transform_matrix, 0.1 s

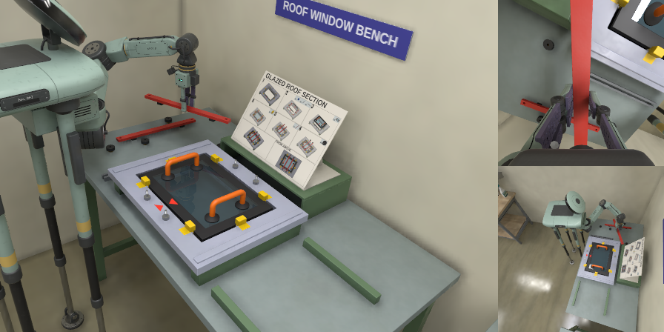R 632 -34 224, 1 1 -100, -96 -29 -1, 25. Base. Camera -386 -1246 953, 65 55 -53, 68 -73 8
matrix: 0.288 -0.958 0.006 0.632 -0.958 -0.288 0.008 -0.034 -0.006 -0.008 -1.000 0.224; gripper: 0.025
base: 0.000 0.000 0.000

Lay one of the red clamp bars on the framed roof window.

matrix: 0.414 -0.910 0.001 0.588 -0.910 -0.414 0.001 -0.066 0.000 -0.001 -1.000 0.226; gripper: 0.014
